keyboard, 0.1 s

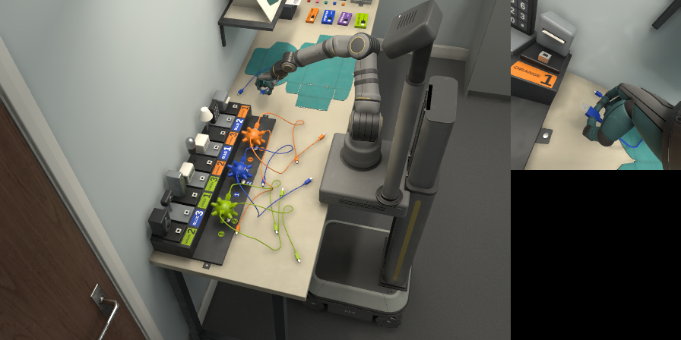R -61 1406 1586, -11 99 -12, -76 -1 66, 6, tips 15 26 90, 15 50 92, 6 38 53. Base. Camera 1491, -5 77 64, 100 7 0

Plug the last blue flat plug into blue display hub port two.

> d12 r15 s7 e3 x6 thumb 1 1 -1 index 1 -1 -1
